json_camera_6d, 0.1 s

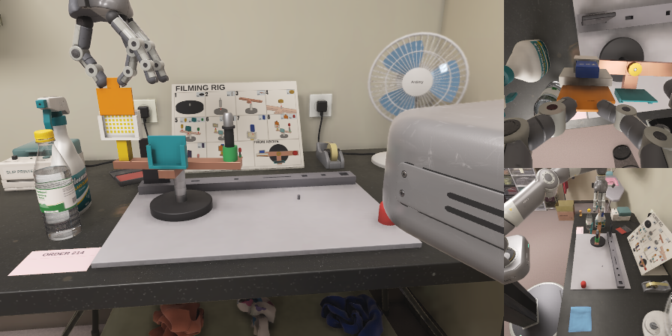R -286 -189 686, 6 95 30, 99 -3 -10, 21, tips 0 -25 175, 30 94 177, 0 19 178, -30 94 176. Camera 330, -2 -95 -30
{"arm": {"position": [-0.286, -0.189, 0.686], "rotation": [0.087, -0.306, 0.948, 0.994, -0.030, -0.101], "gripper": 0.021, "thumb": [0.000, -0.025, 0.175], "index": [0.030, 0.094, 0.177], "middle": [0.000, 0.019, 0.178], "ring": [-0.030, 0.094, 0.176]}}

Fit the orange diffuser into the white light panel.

{"arm": {"position": [-0.285, -0.184, 0.688], "rotation": [0.088, -0.307, 0.948, 0.994, -0.030, -0.102], "gripper": 0.006, "thumb": [0.000, -0.014, 0.172], "index": [0.030, 0.094, 0.177], "middle": [0.000, 0.002, 0.171], "ring": [-0.030, 0.094, 0.176]}}
